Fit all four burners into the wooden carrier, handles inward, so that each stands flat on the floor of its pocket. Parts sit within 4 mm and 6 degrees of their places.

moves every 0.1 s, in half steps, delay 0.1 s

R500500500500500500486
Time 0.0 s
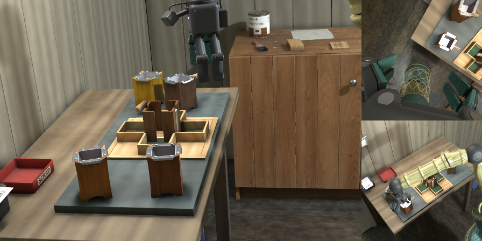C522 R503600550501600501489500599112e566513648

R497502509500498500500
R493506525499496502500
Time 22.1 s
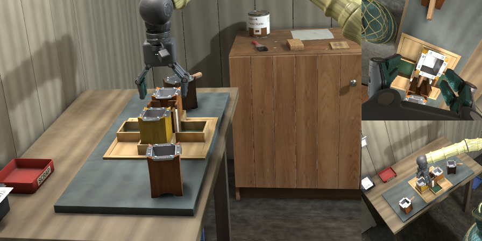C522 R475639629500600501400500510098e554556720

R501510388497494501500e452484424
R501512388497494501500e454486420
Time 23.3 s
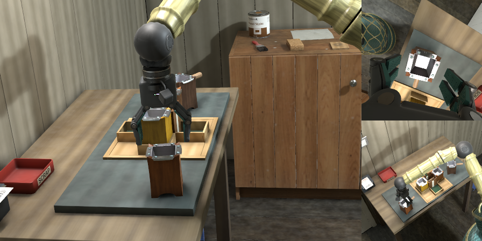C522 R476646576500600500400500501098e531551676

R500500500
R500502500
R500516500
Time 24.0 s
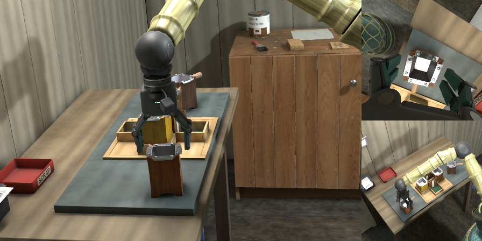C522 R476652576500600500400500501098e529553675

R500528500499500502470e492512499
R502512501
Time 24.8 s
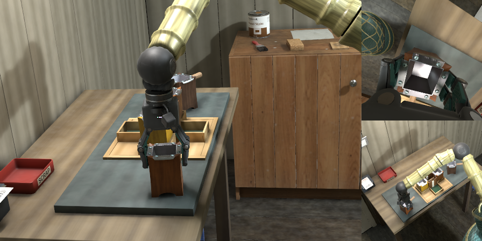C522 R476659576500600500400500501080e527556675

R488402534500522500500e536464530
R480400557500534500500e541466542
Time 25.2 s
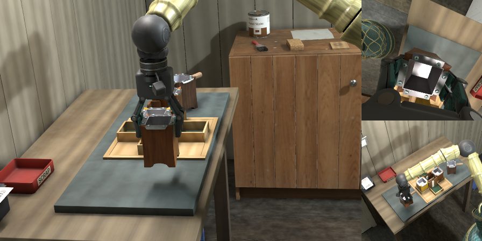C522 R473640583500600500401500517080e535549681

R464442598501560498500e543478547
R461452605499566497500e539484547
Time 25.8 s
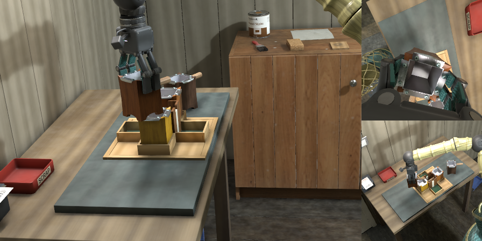C522 R461624617501600498436503577080e548543697

R460492615498568499500e525502538
R462502614498568499500e524504536
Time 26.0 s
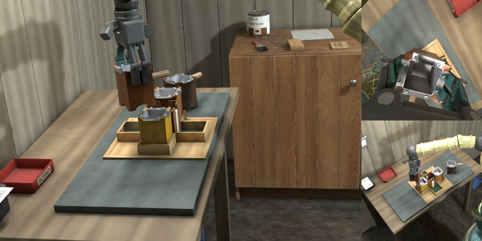C522 R456622630502600496459504591080e551543702

R466516609498568499500e519506532
R475546591497556501500
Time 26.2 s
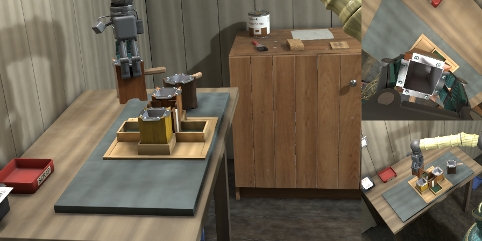C522 R452622643501600495485505599080e553544706

R486574565499540502500
R499590534502522501500
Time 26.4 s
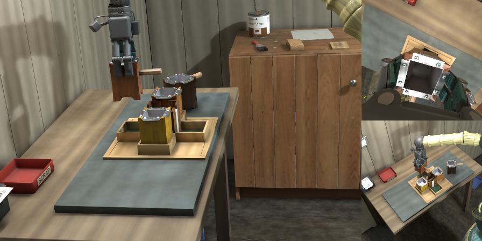C522 R449627653500600493507507599080e555545710

R507588509502508501500e486524510
R510564497e488522509
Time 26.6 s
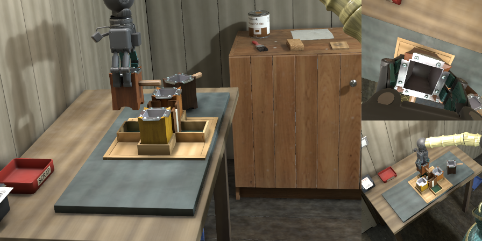C522 R448637658499600494517507598080e554547711

R508538496
R503516497
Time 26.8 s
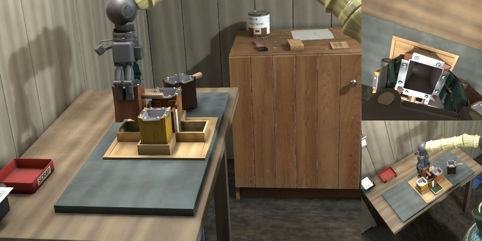C522 R449645658499600494518506598080e553550712

R501506496
hold
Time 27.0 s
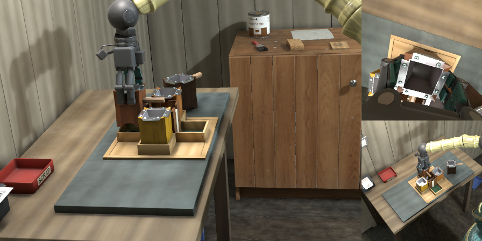C522 R450647658499600494518506598080e552550712

hold
hold
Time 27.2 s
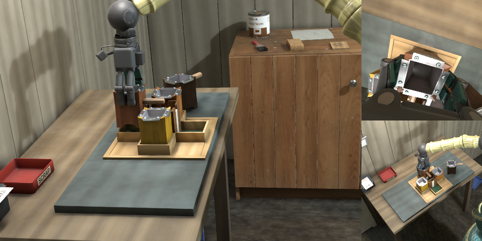C522 R450648658499600494518506598080e552550712

R508502496
R513506494498500499500
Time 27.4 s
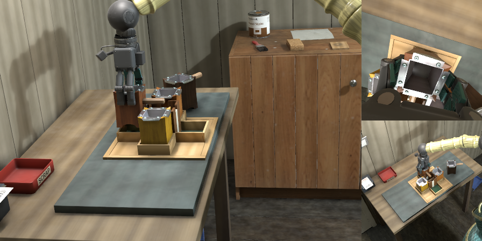C522 R450648658499600494518506598080e552550712

R509508499
R503510503
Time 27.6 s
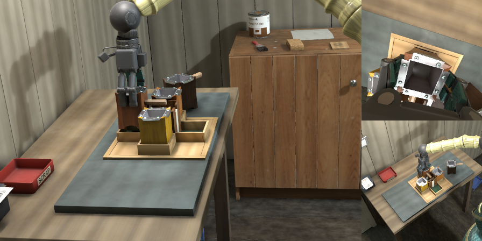C522 R451649657499600493518507598080e553550713

R501512504
R501510503502500501500
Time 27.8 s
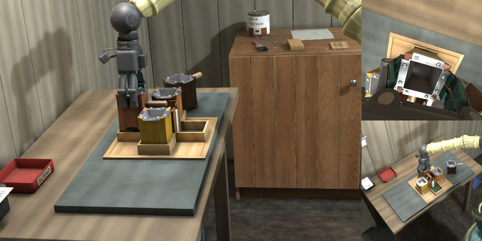C522 R451650658499600493518507598080e553551713

R501508496507500498500
R499512491511500498500
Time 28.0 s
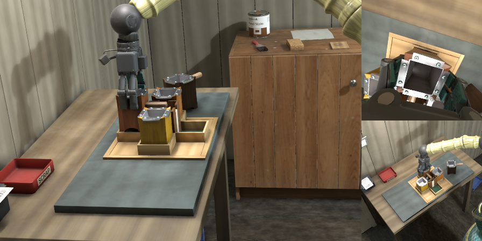C522 R451651658499600494518506598080e552551713

R497518490509500499500
R498520495504500499500
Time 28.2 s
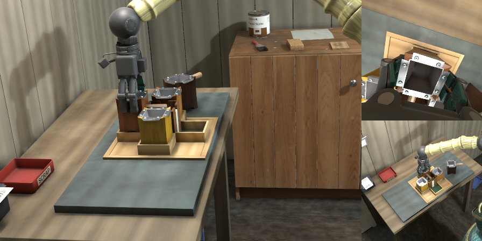C522 R451653657500600498518502598080e551550710

R501520498502500501500e490510499
R500518500
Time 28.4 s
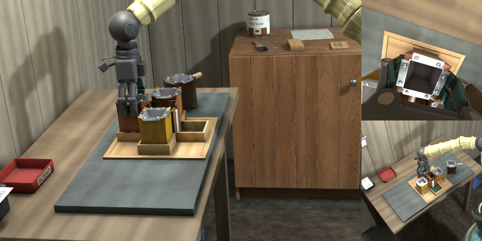C522 R451655657500600500518500598080e549550708

R501512498
R501506498
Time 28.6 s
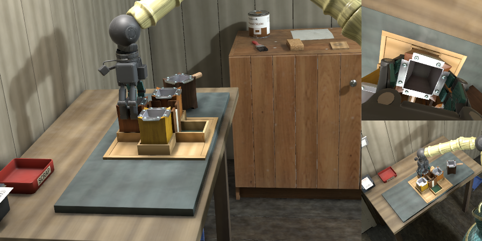C522 R451657657500600500518500598080e548551708

hold
hold
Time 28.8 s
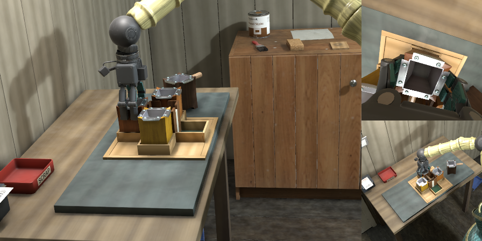C522 R451658656500600500518500598080e548551708

R500502500500500500518
R501500498
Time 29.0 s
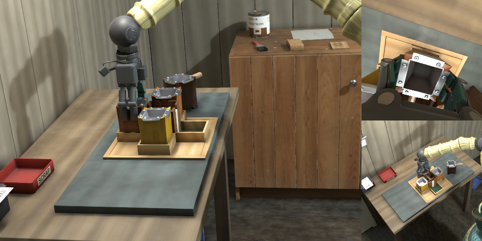C522 R451658656500600500518500598080e548551708

hold
R500494500
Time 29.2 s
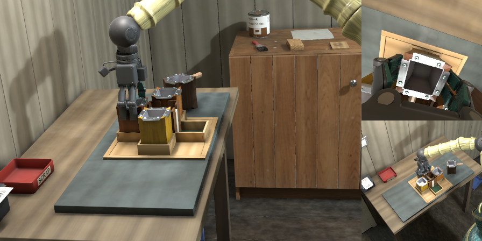C522 R451658656500600500518500598098e548551708

R502480501
R502462501
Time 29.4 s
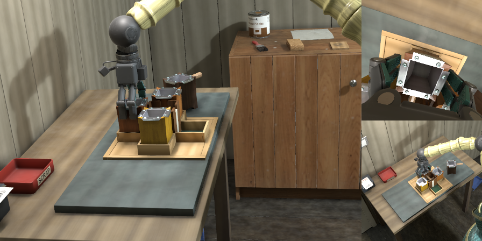C522 R451657657500600500518500598098e548551708

R507434509500494500500e525482513
R517416523500486500500e539482528
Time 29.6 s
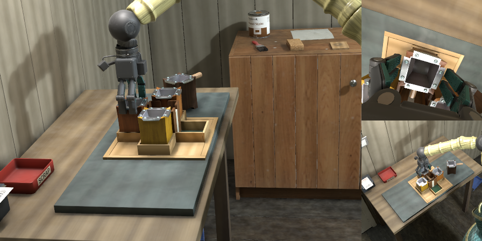C522 R451652657500600500517500599098e549550708

R534430554500474500500e556492553
R549460578500460500500e565510576
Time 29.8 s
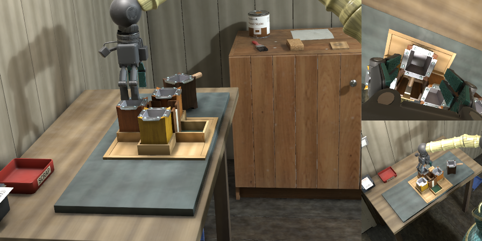C522 R453642661500600500510500599098e554547711

R557486592500454500500e569526588
R559500597503452499500e570536590
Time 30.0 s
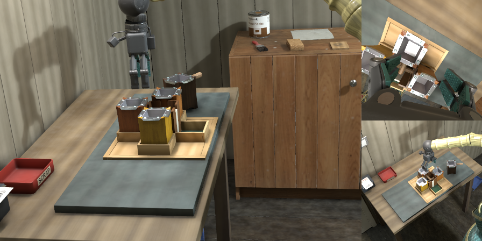C522 R459639670499600499494501600098e561548720

R560508595503450499500e569544588
R561510593501450498500e570552584
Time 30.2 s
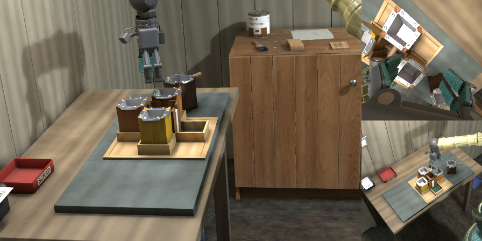C522 R466639681499600500475500597098e569552730

R560514595501450498500e574558581
R558518594503452499500e571564576
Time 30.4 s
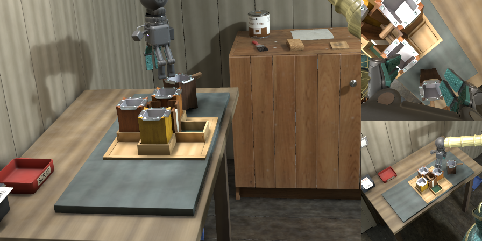C522 R472641691499600499457500590098e577558739

R551518584503458499500e564562565
R544516568503464499500e554556551
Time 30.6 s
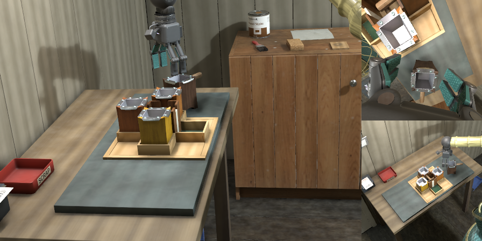C522 R478643701499600499442500581098e586565748

R530514547503476499500e535542533
R518512527501486498500
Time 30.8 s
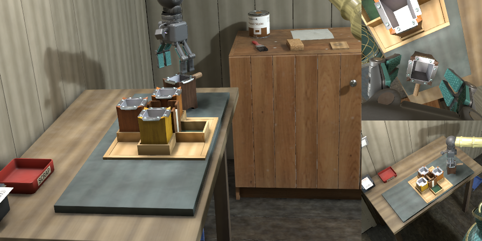C522 R483644708499600499432500574098e592572754

R507506511
R504502501503498499500
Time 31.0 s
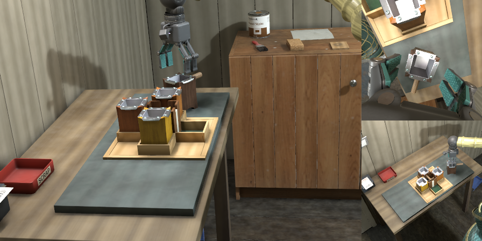C522 R484645711500600499429500571098e595575757

hold
hold
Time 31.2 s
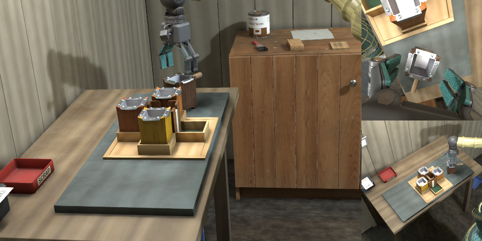C522 R484645711500600500429500570098e595575757

R500514500
R500532500
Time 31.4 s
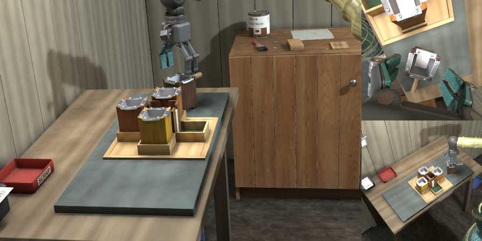C522 R484646711500600500429500571098e595575757

R498550499
R499558497
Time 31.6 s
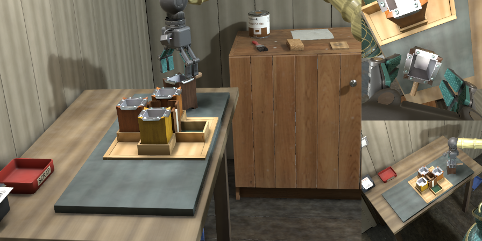C522 R484650711500600500429500571098e594576757

R501548498e494522506
R503530499500500500470e498518506
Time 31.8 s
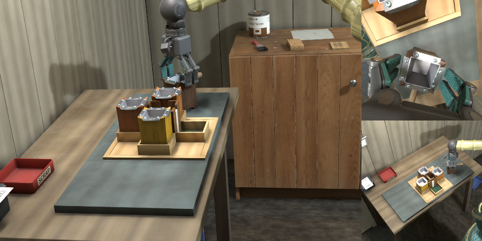C522 R484657711500600500429500571098e593577757

R503512499
hold
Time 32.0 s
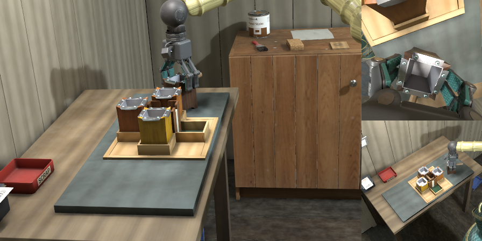C522 R484659711500600500429500571091e593579758

hold
R500496500
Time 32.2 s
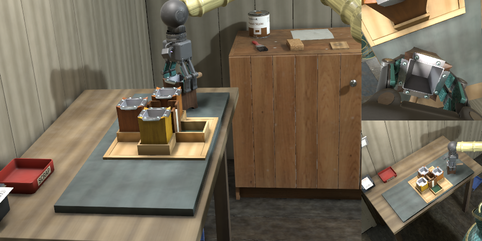C522 R484659711500600500429500571079e593579758

R501480498
R500456494500496500500
